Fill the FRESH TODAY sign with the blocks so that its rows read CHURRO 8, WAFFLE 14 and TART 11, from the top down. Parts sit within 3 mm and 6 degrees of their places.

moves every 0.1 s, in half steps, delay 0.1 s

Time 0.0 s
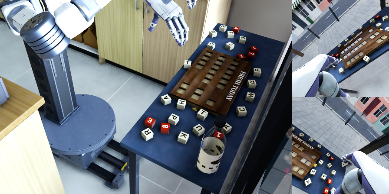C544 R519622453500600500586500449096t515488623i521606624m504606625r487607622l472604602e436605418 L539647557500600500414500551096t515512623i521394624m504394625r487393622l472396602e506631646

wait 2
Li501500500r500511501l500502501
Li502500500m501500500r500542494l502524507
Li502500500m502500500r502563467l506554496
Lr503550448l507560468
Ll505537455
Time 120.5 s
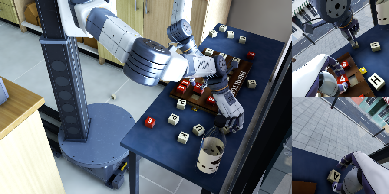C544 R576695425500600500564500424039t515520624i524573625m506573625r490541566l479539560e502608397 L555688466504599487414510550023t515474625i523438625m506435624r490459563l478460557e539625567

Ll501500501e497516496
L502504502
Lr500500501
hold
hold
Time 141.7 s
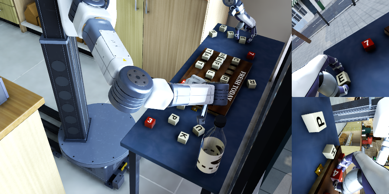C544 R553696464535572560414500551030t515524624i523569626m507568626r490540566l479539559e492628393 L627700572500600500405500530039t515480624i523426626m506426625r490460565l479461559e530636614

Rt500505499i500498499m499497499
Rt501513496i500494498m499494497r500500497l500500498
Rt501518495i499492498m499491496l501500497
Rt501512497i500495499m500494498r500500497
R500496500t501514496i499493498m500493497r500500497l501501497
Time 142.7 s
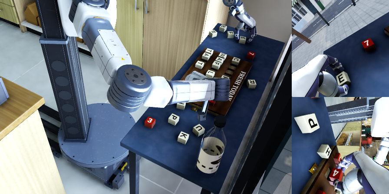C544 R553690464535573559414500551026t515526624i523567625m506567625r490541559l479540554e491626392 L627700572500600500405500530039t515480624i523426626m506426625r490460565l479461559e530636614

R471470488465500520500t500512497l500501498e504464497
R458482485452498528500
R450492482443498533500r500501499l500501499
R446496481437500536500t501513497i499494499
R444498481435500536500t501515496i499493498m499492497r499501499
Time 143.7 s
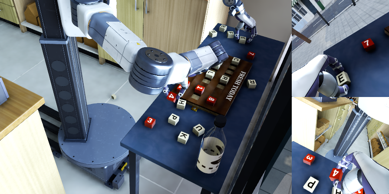C544 R527688452485595474413500550026t515526624i523567625m506567625r489543556l478542551e505617399 L627700572500600500405500530039t515480624i523426626m506426625r490460565l479461559e530637614

R463534487459502525500t500512497 Le502494500
R475526491472500517500
R487516494485500508500
hold
hold
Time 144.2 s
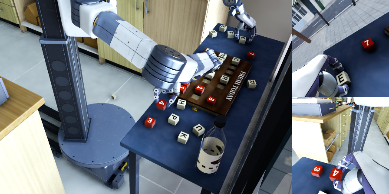C544 R520694448470581449414500550026t515526624i523567625m506567625r489543556l478542551e514620407 L627700572500600500405500530039t515480624i523426626m506426625r490460565l479461559e530636614

hold
R500502500
R500508500
R500512500
R500514500
R500512500
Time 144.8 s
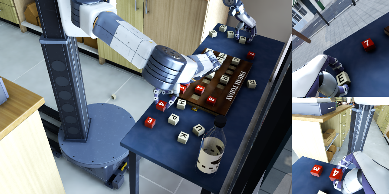C544 R520695449470581450414500550026t515526624i523567625m506567625r489543556l478542551e514620407 L627700572500600500405500530039t515480624i523426626m506426625r490460565l479461559e530636614

R500512500
R500512500
R500514500
R500512500
R500512502
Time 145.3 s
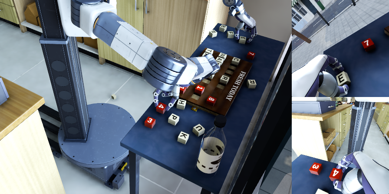C544 R520699448470581449414500550026t515526624i523567625m506567625r489543556l478542551e514622408 L627700572500600500405500530039t515480624i523426626m506426625r490460565l479461559e530636614

R500512502
R500512500
R502508500
R500500500t501513497
Rt501515496i500493498m500492497
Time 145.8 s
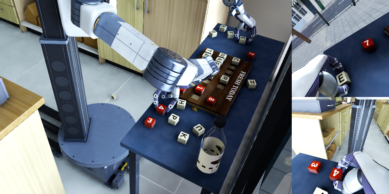C544 R520701449470581449414500550026t515526624i523567625m506567625r489543556l478542551e515623409 L627700572500600500405500530039t515480624i523426626m506426625r490460565l479461559e530636614

hold
hold
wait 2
Rt501514496
Rt500507499i499497500m500496499
Rt500499500i500501500m500501500
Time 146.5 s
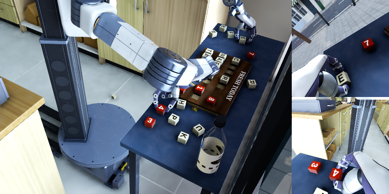C544 R520700449471581450414500550026t515526624i524567625m507567625r489543556l478542551e515623409 L627700572500600500405500530039t515480624i523426626m506426625r490460565l479461559e530636614

Rt500498500i500502500m500502500
Rt500496500i500504500m500504500
Rt500493500i500507500m500508500r500499502l500499502
Rt500494500r500499504l501498503
Rm499504500r501497505l501498505
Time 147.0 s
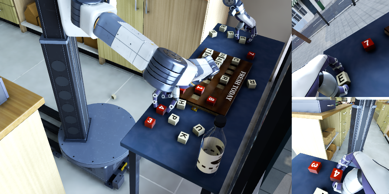C544 R520700449470581450414500550039t515520624i524573625m507574625r490542557l478541552e515623409 L627700572500600500405500530039t515480624i523426626m506426625r490460565l479461559e530636614

Rr500499506l500499503
R500496500r500500504l500500502
R500488500r500501503l500500502
R500478500r500500502
R500472498502500498500r500500502l501500502
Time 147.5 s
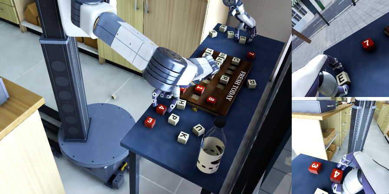C544 R520699449471581450414500550043t515518624i524575625m506576625r490541564l478540557e515623408 L627700572500600500405500530039t515480624i523426626m506426625r490460565l479461559e530636614

R499470496511500493500
R497474494522500487500r500500501l500500502
R495482489537502480500l500500501
R494490485550502472500
R492496483554500469500
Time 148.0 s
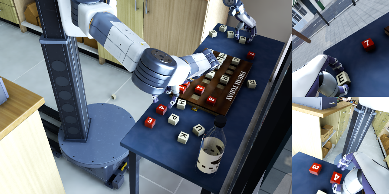C544 R520693448480592466414500551043t515518624i524575625m506576625r490541566l478539559e507619401 L627700572500600500405500530039t515480624i523426626m506426625r490460565l479461559e530636614

R490500485552500470500
R493504489539500479500
R497504492526500487500
R500502498513500494500
hold
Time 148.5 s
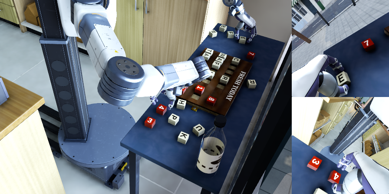C544 R519694446499600499414500551043t515518624i524575625m506576625r490541566l478539559e486617389 L627700572500600500405500530039t515480624i523426626m506426625r490460565l479461559e530636614

R500500500
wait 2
R500498500
R500496502t501506500i500497500m500497500r500500499
R500500502500498500500t500503500i500498500r500499500
R498508502t501507499i500496499m500496499r500500499
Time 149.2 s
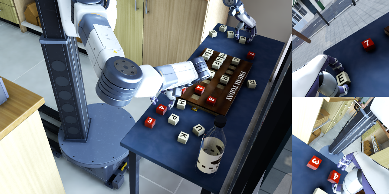C544 R519694446500600500414500551042t515519624i524575625m506575625r490541566l478539559e485617388 L627700572500600500405500530039t515480624i523426626m506426625r490460565l479461559e530636614

R498510502t500499500i500499500m500499500r500500501
Ri500501500
hold
Ri500501500
hold
R500502500
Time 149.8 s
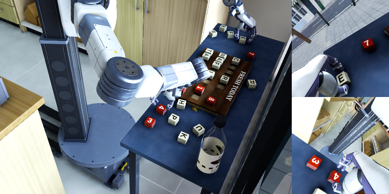C544 R519695447500600500414500550038t515520624i524574625m506573625r490540566l478539559e486618389 L627700572500600500405500530039t515480624i523426626m506426625r490460565l479461559e530636614

R502508500
R502512500
R500512502500502500500
R500512502
R500512500
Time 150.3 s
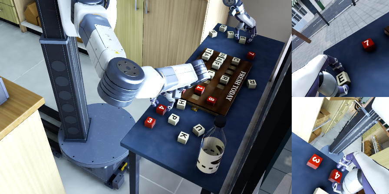C544 R519697447500600500414500551038t515520624i524574625m506573625r490540566l478539559e486618389 L627700572500600500405500530039t515480624i523426626m506426625r490460565l479461559e530636614

R500512500
R500510500
R500510500
hold
hold
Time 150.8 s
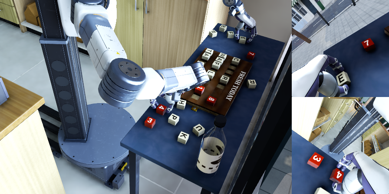C544 R519700447500600500414500551038t515520624i524574625m506573625r490540566l478539559e487619389 L627700572500600500405500530039t515480624i523426626m506426625r490460565l479461559e530636614

hold
R500500500t500504500i500496500m500495500
hold
Rt500504500i500496500m500495500
Rt500504500i500496500m500496500
Ri500496500
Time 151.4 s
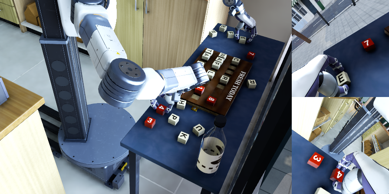C544 R519700447500600500414500551030t515524624i524569625m506568626r490540566l478539559e487619389 L627700572500600500405500530039t515480624i523426626m506426625r490460565l479461559e530636614

Rt500504499i500499500m500497499r500500499
Rt501511497i499496499m500494497r500500497l501500498
Rt501519495i499493498m500491496
R500496500r500500497l501500497
R500484500t501519495i499491498m500490497r500500497
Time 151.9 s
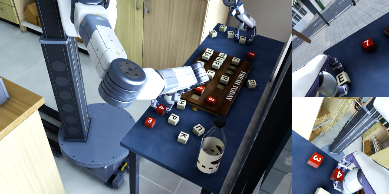C544 R519700447500600500414500551026t516526624i523567625m506567625r490540564l479540557e487619389 L627700572500600500405500530039t515480624i523426626m506426625r490460565l479461559e530636614

R500468500t501518495r500500497l500500498
R504450502r500500497l500500498
R511442507t501517496i499492498r500500497l500501498
R528450516496500500500t501516496i499493498m499491497l500501498e521480507
R549464526494500497500t500515496r500501497l500501498
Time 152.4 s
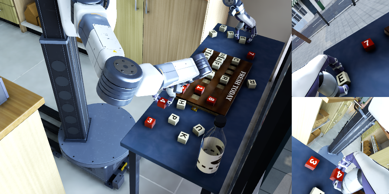C544 R520690448500600500414500551026t516526624i523567625m507566625r490540559l479540554e486617389 L627700572500600500405500530039t515480624i523426626m506426625r490460565l479461559e530636614

R572482537490500497500t500514496i500494498m499492497l500501498
R589496547490500499500t500513497
R598504553488498499500r499501499l500501499
R596508552490500497500
R587508547491500495500
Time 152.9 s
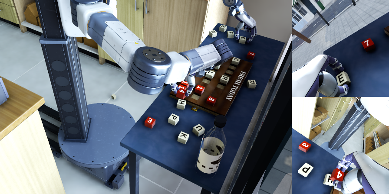C544 R540687457501600491414506550026t515526624i524567625m506566625r490541557l478542551e504616398 L627700572500600500405500530039t515480624i523426626m506426625r490460565l479461559e530636614

R570508539492500497500t501514496r500502499
R547506526494500497500
R527506513
Rt501516496i499494499m500492497
R502500500
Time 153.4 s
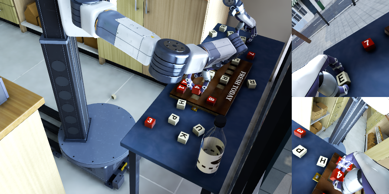C544 R553688464503599487414509550026t515526624i524567625m506566625r490543556l478542551e517617410 L627700572500600500405500530039t515480624i523426626m506426625r490460565l479461559e530636614

Ri499493499
Ri499493498
Rt501515496
R500504500500498500500i499494498
R500508500
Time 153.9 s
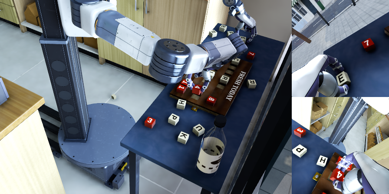C544 R553688464503599487414510550026t515526624i524567625m506566625r490543556l478542551e517617410 L627700572500600500405500530039t515480624i523426626m506426625r490460565l479461559e530636614

R500512500500496500500
R500512500
R500514502500496502500
R500514502
R500512502498498502500
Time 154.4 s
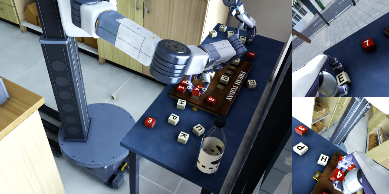C544 R554691465503599487413509548026t515526624i523567625m506566625r490543556l478542551e518618411 L627700572500600500405500530039t515480624i523426626m506426625r490460565l479461559e530636614

R500512500498498500500
R500512500500498500500
R500512500
R500510502
R497506506
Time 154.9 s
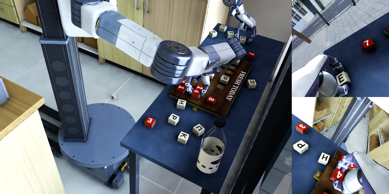C544 R554694465503599486412509547026t515526624i523567625m506566625r490543556l478542551e519620412 L627700572500600500405500530039t515480624i523426626m506426625r490460565l479461559e530636614

R497504506504500500500
R500504500514500504500
R503506494519500506500e491504491
R503510492517500506500t499516496
R503510494514500504500
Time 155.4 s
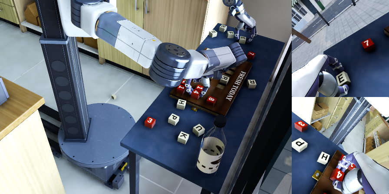C544 R553696465500600495412503547026t516526624i523567625m506566625r490543556l478542551e518621412 L627700572500600500405500530039t515480624i523426626m506426625r490460565l479461559e530636614

hold
R500502498
hold
hold
Rt500511497i500495499m500494498 Lt500495500i500505500m500505500
Rt500503500i500499500m500498500
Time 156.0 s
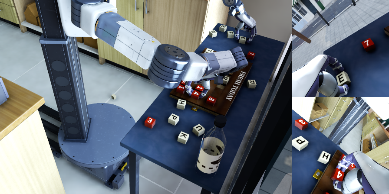C544 R553697464499600500412500547026t515526624i523567625m506566625r490543556l478542551e517622411 L627700572500600500405500530038t515480624i523426626m506426625r490460565l479461559e530636614

Rt500499500i500501500m500501500 Li500506500m500505500
Rt500497500i500503500m500503500 Lt500496500i500504500m500505500
Rt500496500i500505500m500504500 Lt500497499i500502499m500502499
Lt501489497i500505498m500504498r500500498l500500498
Ri500502500m500504500r500499502l500499501 Lt501482495i499508498m500507497r500500497
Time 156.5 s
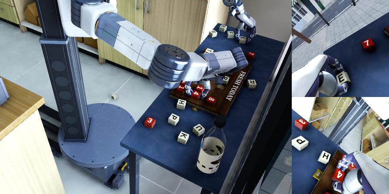C544 R554697464499600500412500547034t515522624i524571625m506570625r490543556l478542551e517622411 L627700572500600500405500530028t515475624i524432625m506432625r490460565l479461559e530636614

Rr500496503l501498505 Lt501482495i499509498m500508497l501500497
R500498500r500498506 L500496500t501482495i499510498m500509497r500500497
R500488500r500499504l500499503 L500484500t502482495r500500497l501500498
R500478500i500501500r500500503l500500503 L500468500l500500498
R500466496500498500500r500500502l500500502 L498448498r499500497l500500498
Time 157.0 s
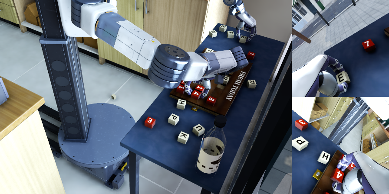C544 R554696464499600500412500547037t515521624i524572625m506573625r490540561l478540556e517622411 L627698572500600500405500530025t515473624i524433625m506433625r491460561l480461555e530635614

R500460488500490500500r500500502 L493440491
R498462469500476500500r500500502l501500501 L481444475498502500500t502483495r500499497l500499498
R497472445500458500500r500500502 L468460454498504500500
R497486413500436500500r500500502l500500501 L452478431498506500500
R498500391500420500500r500500502l500499501 L442492414496508498500t502484496i499508498m500507498r499499499l500499499e497494510
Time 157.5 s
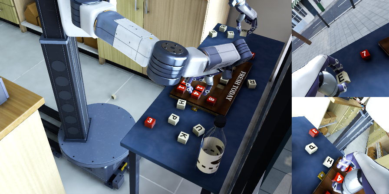C544 R553687457500600500404500528038t515521624i524573625m506573625r490540565l479540558e516618409 L622686566500600499405501532025t515473624i524433625m506433625r491459557l479460553e530631618

R497514381500410500500 L434500403496508500500e498498504
R495522380500410500500 L432500401496508500500r499499499l500499499
R496528391498418500500 L430500398496508500500r500498499l500499499
R496530407498432500500 L430500400494508499500
R498526437498452500500 L430500398494508499500t502485496
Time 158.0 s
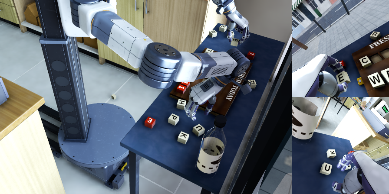C544 R552691429500600500409500458038t515521624i524573625m506573625r490540566l478539559e511616404 L606685542502600496408503538026t515473624i524433625m507433625r490458556l478458551e530631618

R499518464500470500500 L432502401496506500500
R500510486 L432500401496508498500e513512463
L434500403494508499500e513512459
L432502403494508499500e514514455
L430504400494508499500
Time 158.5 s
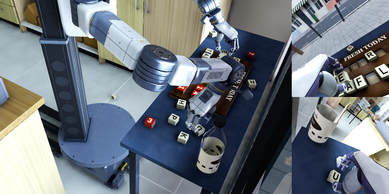C544 R551695422500600500418500442038t515521624i524573625m506573625r490540566l478539559e507616401 L588685517503600491410506543026t516474624i524433625m507433625r490457556l478458551e532635611

L432506403496508498500
L434508403496508500500
L441510412496506500500
L453510428496506500500e506512448
L466510451e503510464
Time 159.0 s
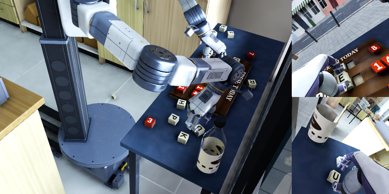C544 R551695422500600500418500442038t515521624i524573625m506573625r490540566l478539559e507616401 L572687494503599487413509548026t516474624i524433625m507433625r490457556l478458551e534641596

L481508473e501506480
L491504489
hold
hold
hold
R500502500 L500504502500500498500
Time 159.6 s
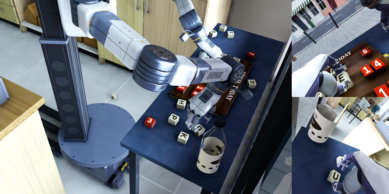C544 R551695422500600500418500442038t515521624i524573625m506573625r490540566l478539559e507616401 L568688489503599487414509550026t516474624i524433625m507433625r490457556l478458551e535642591

R500504500 L500508502
R500506500 L500512502500500498500
L502512500500498496500
R500506500 L502512500
R500506500 L500512500
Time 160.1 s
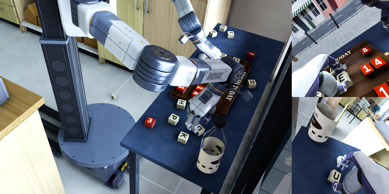C544 R551696422500600500418500442038t515521624i524573625m506573625r490540566l478539559e507616401 L568691489505599487414511549026t516474624i524433625m507433625r490457556l478458551e534644591

R500506500 L500512502498498498500
R500504500 L498514502499498496500
R500506500 L498514500
R500510500 L500512500
R500512498 L502510502
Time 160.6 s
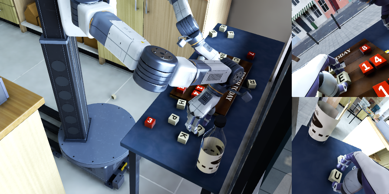C544 R551697422500600500418500442038t515521624i524573625m506573625r490540566l478539559e508617401 L568694489508599486413513548026t516474624i524433625m507433625r490457556l478458551e533646591

R500510500 L499506506
R500506500 L497504508504500502500
R500506500 L500506502514500504500
R500506500 L502506496520500504500
R500506500 L503510492520500504500
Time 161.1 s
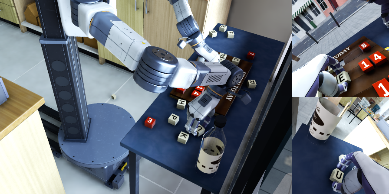C544 R551699422500600500418500442038t515521624i524573625m506573625r490540566l478539559e508618402 L568695490506599491413510549026t516473624i524433625m507433625r490457556l478458551e533646590

L503510494514500504500t501486497
L502508496508500503500
R500500500 Lm499506498
hold
hold
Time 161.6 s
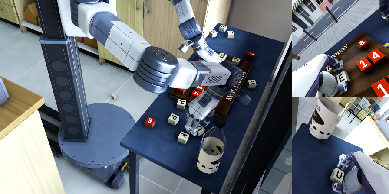C544 R551700422500600500418500442038t515521624i524573625m506573625r490540566l478539559e508618402 L568696489504600500413503549026t516474624i524433625m506433625r490457556l478458551e535644584

L500500500
hold
hold
hold
L500500500
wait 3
Rt500505500i500496500m500495500 Lt500490498i499506499m500504499
Lt500496499i500502499m500502499
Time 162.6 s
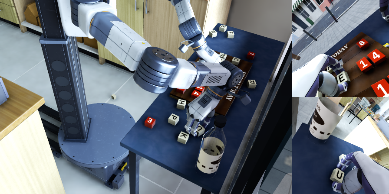C544 R551700422500600500418500442038t515521624i524573625m506573625r490540566l478539559e508618402 L568696489504600500413503549026t516474624i524433625m506433625r490457556l478458551e535644584

Rt500505500i500496500m500495500 Lt500501500i500499500m500499500
Rt500504500i500496500m500496500 Lt500503500i500497500m500497500
Rt499500500i500499500m500499500 Lt500505500i500495500m500495500
Rt500507498i500498499m500496498r500500499 Lt500505500i500495500m500495500r500502504l501502502
Rt501515496i499495499m500493497r500500497l501500498 Lt499503500m500497500r500501503l500501503
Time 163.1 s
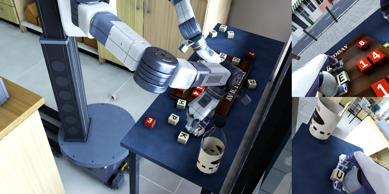C544 R551700422500600500418500442029t515525625i524569625m506568626r490540566l478539559e508618402 L568696489504600500413503549034t516478624i524429625m506429625r490457556l478458551e535644584

Rt502520494i499492498m500491496 Lr500502507l501502506
Rr500500497l501501497 L500498500r500500504l500501504
Ri499491498m500490497r500500497 L500492500r500500504
R500498500t501518495r500500497l501500498 L502480500r500500502l500500502
R500486500r500500497l500500498 L503466504r500500502
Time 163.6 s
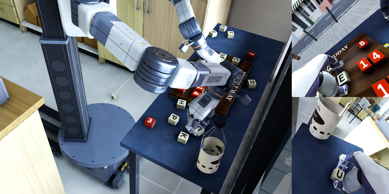C544 R551700422500600500418500442026t516527624i524568625m507568625r490540562l479540556e508618402 L568695489504600500413503549039t515480624i524426625m506427625r490459563l478461557e535644585

R500470500500498500500r500500497l500500498 L505454509500498500500r500500502
R501450504 L511456526500496500500l501500501
R505440509500494500500t501517495i499492498m499491497r500501497l500501498e500468498 L519466543500494500500r500501501
R513444524500484500500e515460510 L532480568500490502500e501488526
R523458543500470502500t501516496i499493498l500501498e533456528 L540492586500488502500l500500501e494486566
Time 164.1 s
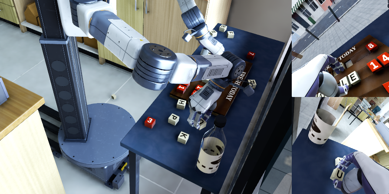C544 R552690423500600500420500440026t516527624i523568625m506567625r490540558l479540553e507614401 L571686495504600500412504547039t515480624i524426625m506427625r490459566l479461559e536639589

R536476569500454504500r499501499e552462549 L546502599500488502500e488490577
R546490586500444504500m500492497l500501499e561476562 L548502603500488500500e484490577
R553498595498436504500r500502499 L548500601500486500500e481490570
R552502597498432504500 L548500601500486502500
R552502599498432504500 L546500601500486502500
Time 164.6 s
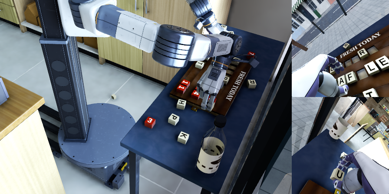C544 R562685442497600499454498411026t516527624i523568625m506567625r490542556l478542551e519607412 L583686519503600500407503536039t515480624i524426625m506427625r490460566l479461560e533637606

R552500601498432504500 L548500603500486502500
R552500601498432504500 L548500603500486500500
R552500601498432504500t501515496 L550500603500486500500e478486550
R552500601498432504500 L548500601500486500500e478484546
R552500599498432502500 L548500601500486502500e479488540
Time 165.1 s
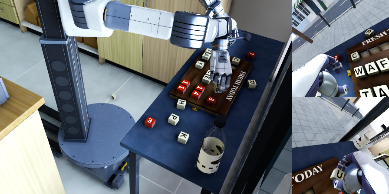C544 R575686467495600494511495401026t516527624i523568625m506567625r490543556l478542551e531606431 L595686545502600500403502525039t515480624i524426625m506427625r490460566l479461560e527635621

R554500600496432501500 L546502602500484502500e479490536
R552502599496432500500e519504561 L546506602500484500500e480492532
R552504599496432500500 L548514599500486500500
R548508597498434500500 L546526599500486500500
R544510586498440500500 L541534588500488500500
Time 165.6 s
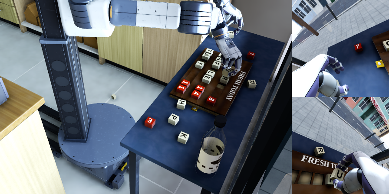C544 R589686491499599488565492425026t516527624i523568625m506567625r490543556l478542551e537605448 L607688570500600500401500512039t515480624i524426625m506427625r490460566l479461560e522632629

R537512573498450498500 L535534575500490500500
R526510550498466498500 L524530551500494500500
R517508528500480498500 L514522530500496500500
R507504511 L505512511
R502502502500498500500 L502502502
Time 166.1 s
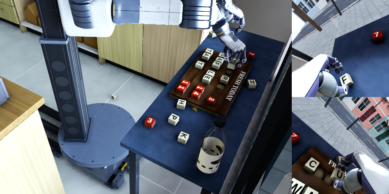C544 R597688505503599486586490450026t516527624i523568625m506567625r490543556l478542551e539607457 L614695584500600500400500506039t515480624i524426625m506427625r490460566l479461560e520635631

R500500500500500500500
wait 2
R498502500 L500502500
R498508500500498500500 L500504500
R498512500 L500506500500498500500
R500514500 L498506500
